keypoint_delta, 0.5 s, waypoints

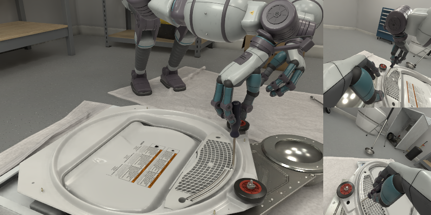R 191 328 683, 2 100 -1, -95 2 -31, 14, tips 21 40 153, 33 76 154, 8 73 154. L 332 317 874, -69 70 -17, -24 0 97, 46, tips 21 -25 153, 34 -91 155, 9 -92 154. Camera 600, 0 41 91, 100 0 0

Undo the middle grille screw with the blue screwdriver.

R502499503484500489508499512t502519494i497486495m501493498 L500500500499500505502500496t500501500i500500500m500500500
